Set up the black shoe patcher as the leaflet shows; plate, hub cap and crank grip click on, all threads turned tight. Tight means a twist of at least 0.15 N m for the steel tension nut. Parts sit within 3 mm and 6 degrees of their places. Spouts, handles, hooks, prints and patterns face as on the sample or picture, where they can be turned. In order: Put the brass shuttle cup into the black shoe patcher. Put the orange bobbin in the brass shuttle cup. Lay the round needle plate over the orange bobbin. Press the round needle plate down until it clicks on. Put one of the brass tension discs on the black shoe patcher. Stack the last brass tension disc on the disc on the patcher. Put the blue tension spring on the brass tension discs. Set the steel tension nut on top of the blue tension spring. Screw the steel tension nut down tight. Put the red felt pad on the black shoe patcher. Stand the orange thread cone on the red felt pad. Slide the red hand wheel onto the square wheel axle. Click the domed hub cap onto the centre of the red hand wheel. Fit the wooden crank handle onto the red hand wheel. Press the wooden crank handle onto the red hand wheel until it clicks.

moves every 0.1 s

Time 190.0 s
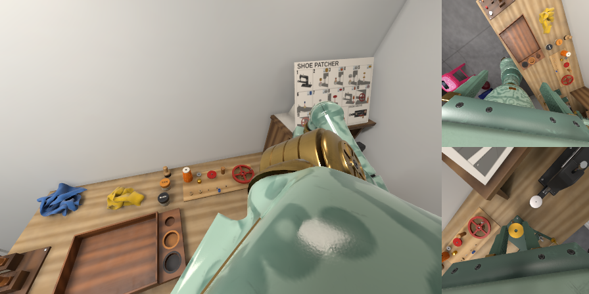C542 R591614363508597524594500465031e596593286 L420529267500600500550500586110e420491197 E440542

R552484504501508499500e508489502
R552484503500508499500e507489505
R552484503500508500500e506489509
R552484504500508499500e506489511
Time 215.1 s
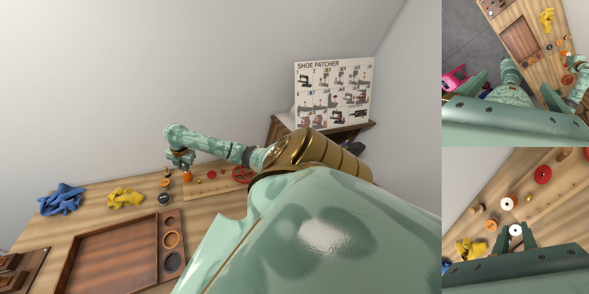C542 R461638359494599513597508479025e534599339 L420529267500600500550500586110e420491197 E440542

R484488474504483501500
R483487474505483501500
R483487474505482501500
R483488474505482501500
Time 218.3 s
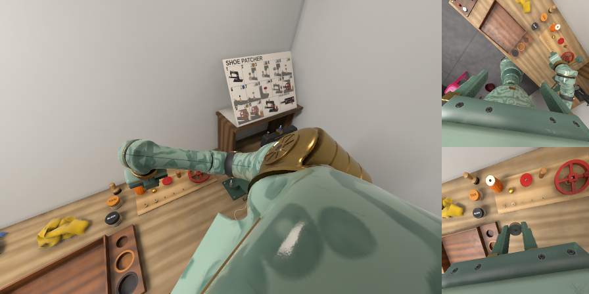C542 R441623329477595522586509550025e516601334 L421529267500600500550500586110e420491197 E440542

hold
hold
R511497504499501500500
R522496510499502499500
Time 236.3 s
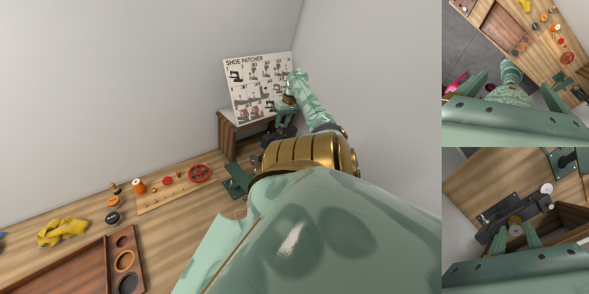C542 R579610405500600498402499480035e583574336 L421528267500600500550500586110e420491197 E440542

hold
R500500499500501500465
hold
hold
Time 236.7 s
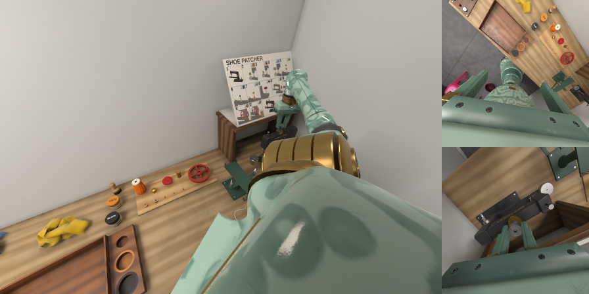C542 R579610405500600498402499480025e583574335 L421528267500600500550500586110e420491197 E440542

hold
R500499500499505500500
R501499500499525500500
R501499500499545499500
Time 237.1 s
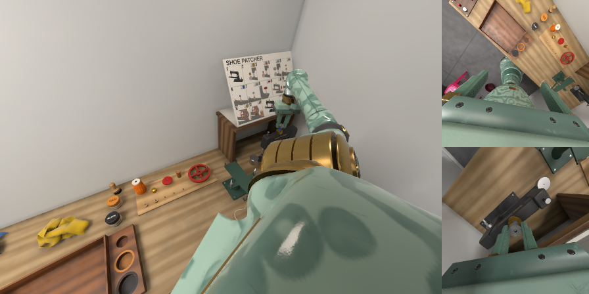C542 R579610405499600498400500506025e584573336 L421528267500600500550500586110e420491197 E440542

R501499500499553499500
R501499500499555499500
R501499500499555498500
R501499500498555498500
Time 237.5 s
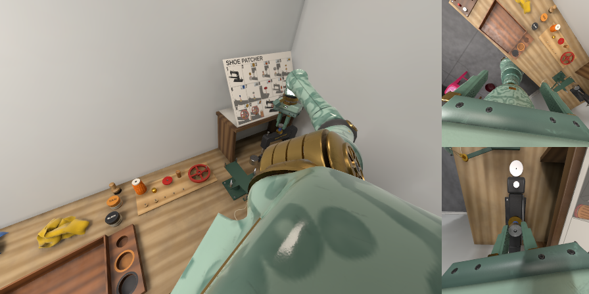C542 R579610405499600498438501578025e587569335 L421528267500600500550500586110e420491197 E440542

R501499500498554499500
R501499500499554499500
R501499500499555498500
R501499500498555498500e501495501
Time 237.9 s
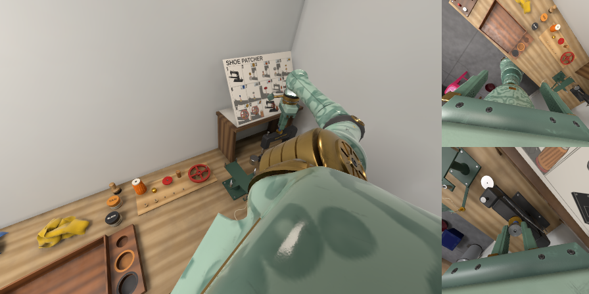C542 R579610405499600499517502599025e589566334 L421528267500600500550500586110e420491197 E440542

R500499500498554499500
R500499500498554499500e498500502
R501499500498555499500
R501499501498555499500e498499502
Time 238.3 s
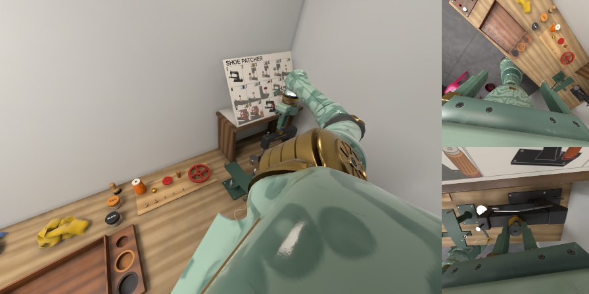C542 R579610404500600498584501554025e589565334 L421529267500600500550500586110e420491197 E440542

R501499501498555499500e497501503
R501499501499555499500
R501499501499554499500e499500501
R501499501499554499500
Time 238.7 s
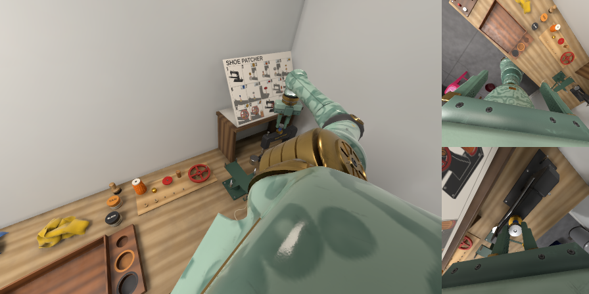C542 R579610404499600497596500473025e588565334 L421528267500600500550500586110e420491197 E440542

R501499501500555499500e500501500
R501499501500555498500
R501499501499555498500e499501501
R501499501499554499500
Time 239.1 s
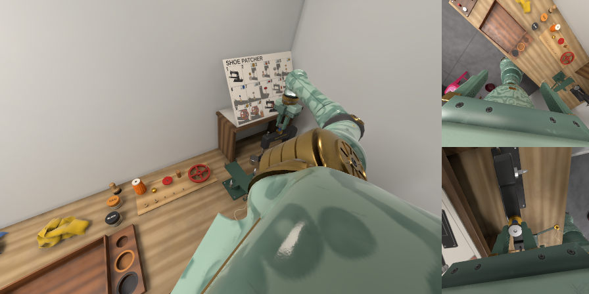C542 R579610404499600498545498410025e589565334 L421528267500600500550500586110e420491197 E440542

R501499501499554499500
R502499500499550498500e502494500
R502499500499530499500
hold
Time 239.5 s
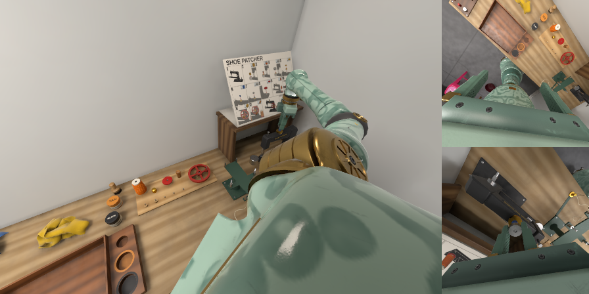C542 R579610404499600498489498401025e590564334 L421528267500600500550500586110e420491197 E440542

hold
R501500500500500500500
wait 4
R501500500500499500510
hold
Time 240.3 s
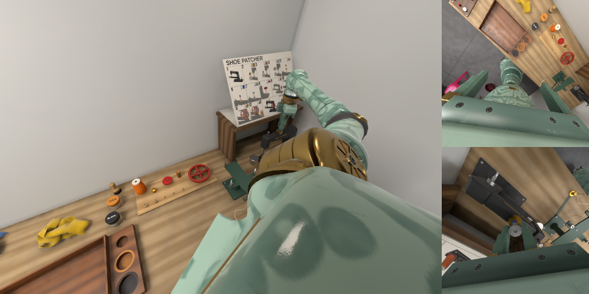C542 R579610404498600498488498401034e590564334 L421528267500600500550500586110e420491197 E440542

hold
R500499499500500500500
R500499499500489499500
R500499500500467499500
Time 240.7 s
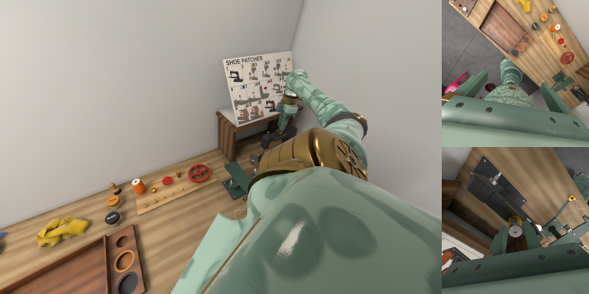C542 R579610404499600498502498400035e589564334 L421528267500600500550500586110e420491197 E440542

R500499501501451500500
R500499500501446501500
R501500499501445501500
R501500499501445501500
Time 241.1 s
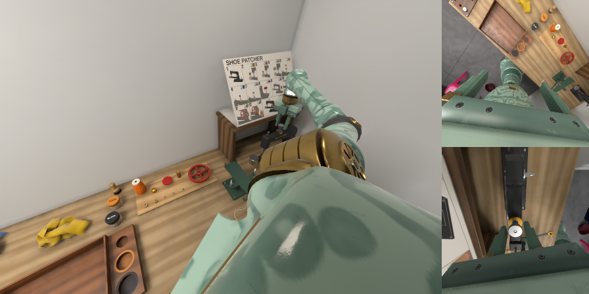C542 R580610405500600498575499434035e588567334 L421528267500600500550500586110e420491197 E440542

R500500499501446501500
R499500500501446501500
R500500500501445501500e493510503
R500499500501445501500
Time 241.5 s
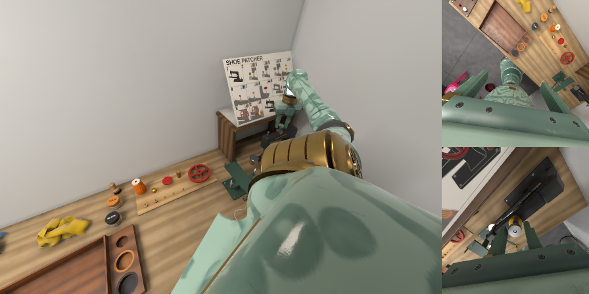C542 R579610405499600498599501511035e586571335 L421528267500600500550500586110e420491197 E440542

R500500499501446501500
R500500499501446501500
R500500500501445501500
R500500500501445501500
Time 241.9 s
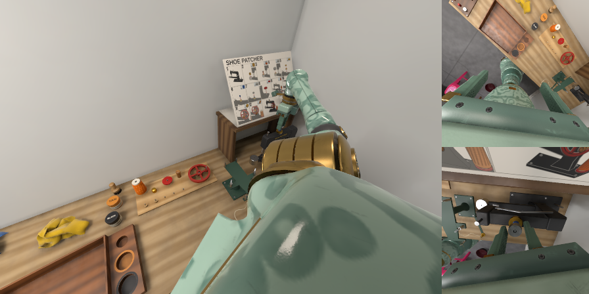C542 R579610405499600498558503581035e583574336 L421528267500600500550500586110e420491197 E440542

R500499499501446501500e499501500
R500499500502446501500e502498499
R500499500502445501500
R500500499501445501500e500500500
